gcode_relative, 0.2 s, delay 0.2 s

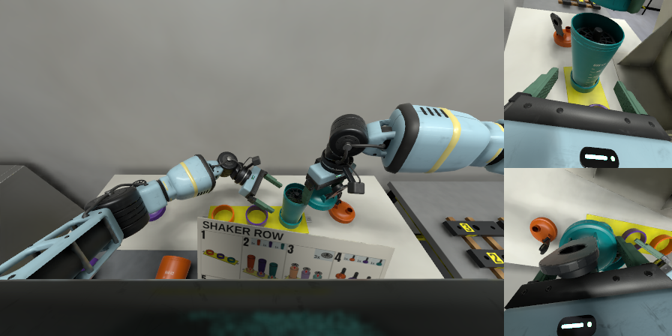R 400 -204 203, -1 0 -100, -40 92 0, 95. L 454 -82 116, -31 -83 -47, -94 35 -1, 104. Base. Camera 101 0 616, 71 0 -71, 0 -100 0

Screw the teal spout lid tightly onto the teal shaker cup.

T1 G91 G1 X6.2 Y11.9 Z0.4 A0.3 B0.2 C5.3 S77.9
